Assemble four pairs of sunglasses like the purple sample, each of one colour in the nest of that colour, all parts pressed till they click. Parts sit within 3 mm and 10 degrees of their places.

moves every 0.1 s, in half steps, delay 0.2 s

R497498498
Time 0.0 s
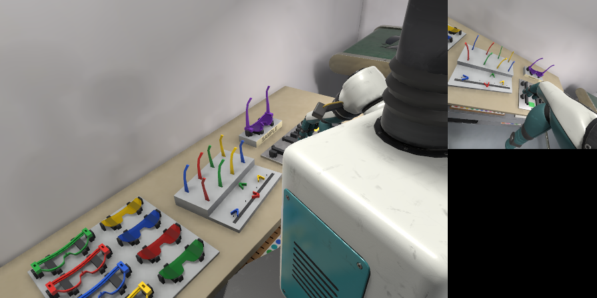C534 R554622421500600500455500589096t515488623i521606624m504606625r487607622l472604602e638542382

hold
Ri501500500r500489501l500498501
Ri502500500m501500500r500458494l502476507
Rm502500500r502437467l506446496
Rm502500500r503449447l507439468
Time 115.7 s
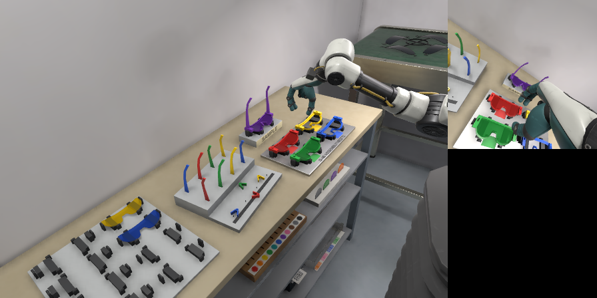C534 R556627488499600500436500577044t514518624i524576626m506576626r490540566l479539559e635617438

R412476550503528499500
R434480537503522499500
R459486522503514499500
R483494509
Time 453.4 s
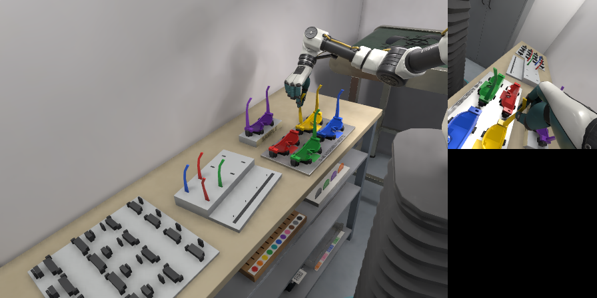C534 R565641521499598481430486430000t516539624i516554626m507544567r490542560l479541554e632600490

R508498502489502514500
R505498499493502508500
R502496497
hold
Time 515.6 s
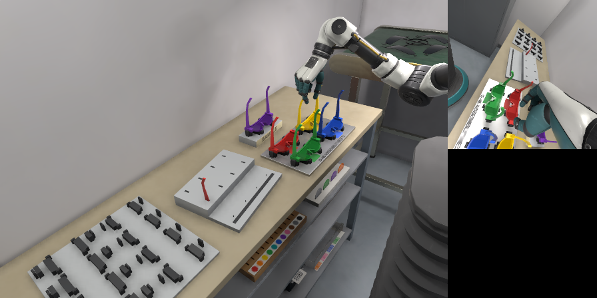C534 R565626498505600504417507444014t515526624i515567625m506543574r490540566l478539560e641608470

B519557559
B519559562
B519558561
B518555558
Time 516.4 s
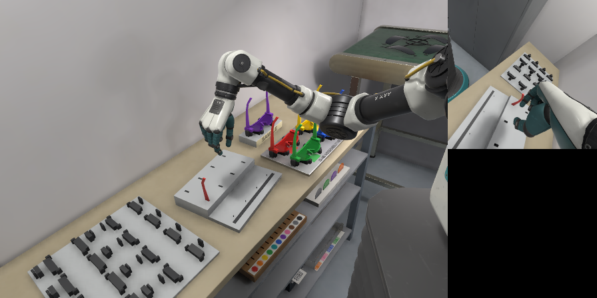C534 R490626432505600506441508420014t515526624i515567625m506543574r490540566l478539560e573608433

B503509510
hold
hold
hold
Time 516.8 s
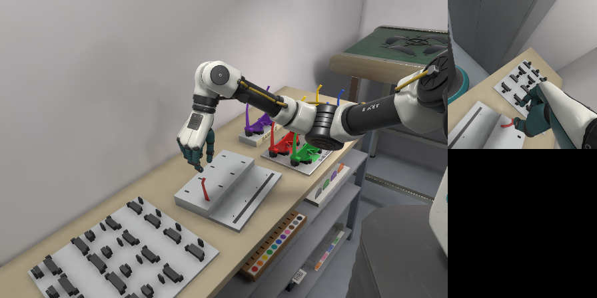C534 R481626418504600507446508416014t515526624i515567625m506543574r490540566l478539560e560608422

hold
hold
hold
hold
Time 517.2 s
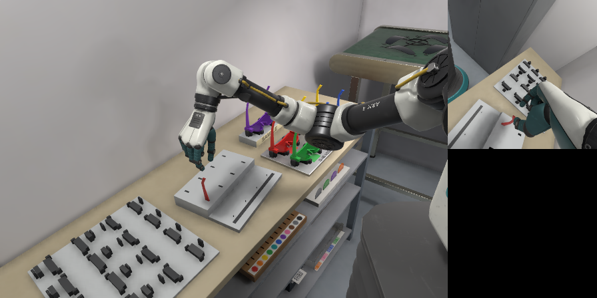C534 R481626420504600506445507417014t515526624i515567625m506543574r490540566l478539560e560608422

hold
R494524506
R486552512
R486562512
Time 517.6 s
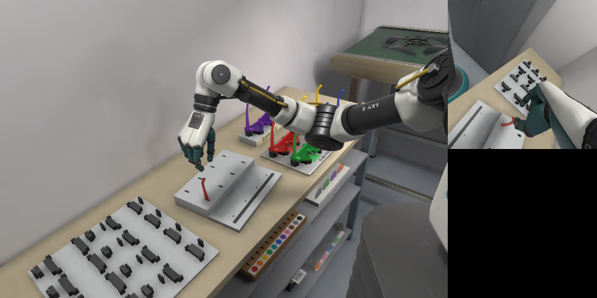C534 R481626420504600506445507417014t515526624i515567625m506543574r490540566l478539560e560608422

R489560510
R495556509
R495548509
R494544510
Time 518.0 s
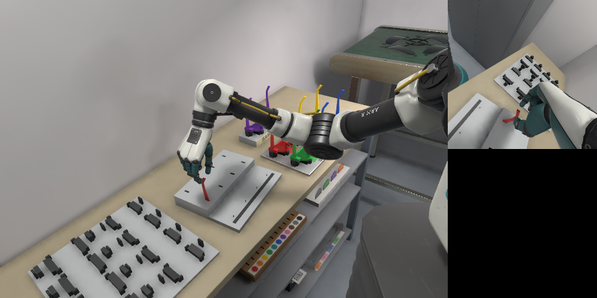C534 R478641423504600506445507417014t515526624i515567625m506543574r490540566l478539560e558612417

R494538510
R497522505
hold
hold
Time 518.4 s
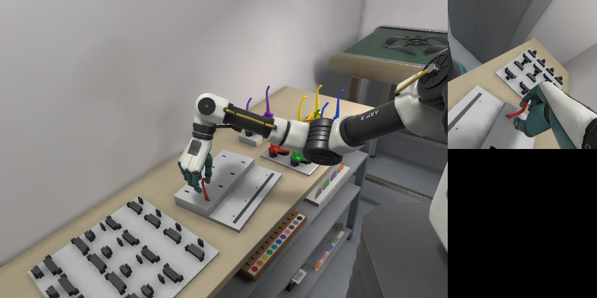C534 R476650425504600506445507417014t515526624i515567625m506543574r490540566l478539560e557614414

hold
hold
Rt500504500i500496500
hold
Rt500504500i500496500
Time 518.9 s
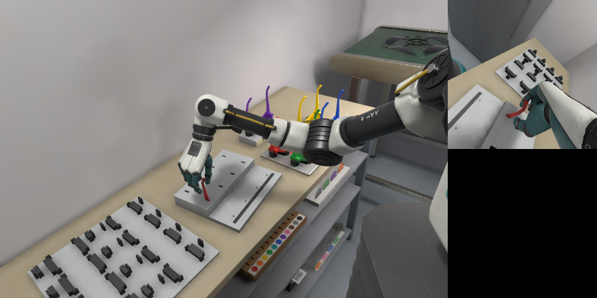C534 R476650425504600506445507417014t515526624i515567625m506543574r490540566l478539560e557614414

Rt500504500i500495500
hold
Rt500503500i500495500
Rt500503500i501495500
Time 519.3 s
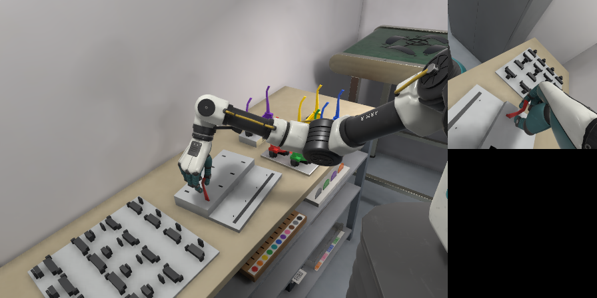C534 R476651425504600506445507417007t515531624i515562625m506543574r490540566l478539560e557614414

Rt500503500i501495500
Rt500504500i501495500
Rt500504500i500495500
Rt500504500
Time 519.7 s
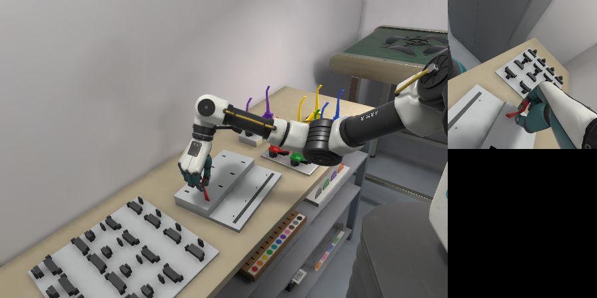C534 R476650425504600506445507417000t515535624i516556626m506543574r490540566l478539560e557614414

Rt500501500
Rt500505498i501494497m500500499r500500499l501500499
Rt501508497i502491496m500500497r500500497l501500497
R501494498
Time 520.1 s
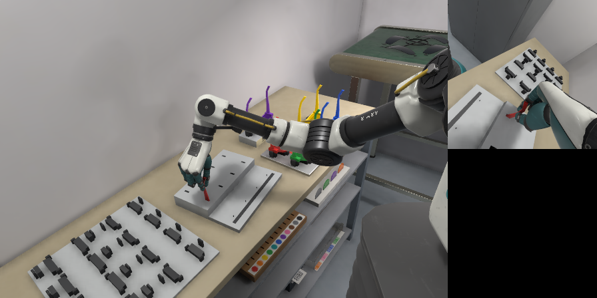C534 R476650425504600506445507417000t515537625i516553626m506543574r490540566l478539560e557614414

R501480498t501509497i501491497m500500497r500500497l501500497
R501464498m500500497r500500497l501500497
R502454497m500500497
R502448497m500500497r500500497l500500498
